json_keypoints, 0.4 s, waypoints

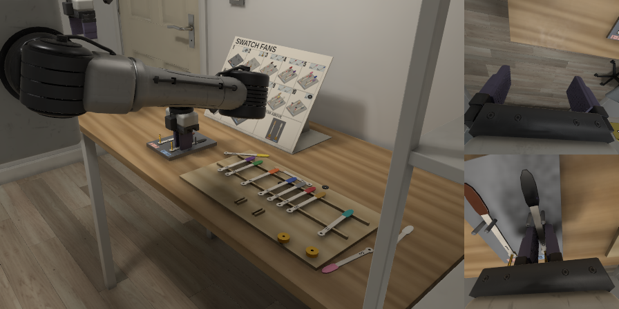R 444 71 26, 0 0 -100, 2 -100 0, 15. L 332 443 304, 0 0 -100, 0 -100 0, 94. Base. Camera -146 -890 538, 56 70 -44, 78 -63 0
{"right": {"points": [443.6, 71.8, 146.1, 443.5, 88.9, 26.0, 444.2, 54.0, 26.2]}, "left": {"points": [331.6, 442.9, 424.1, 331.7, 385.8, 304.1, 331.6, 499.8, 304.1]}, "base": [0.0, 0.0, 0.000]}

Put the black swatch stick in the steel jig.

{"right": {"points": [443.9, 71.5, 149.0, 443.5, 93.3, 29.0, 444.4, 49.6, 29.0]}, "left": {"points": [331.5, 443.0, 424.2, 331.6, 386.0, 304.2, 331.6, 500.0, 304.2]}, "base": [0.0, 0.2, 0.000]}
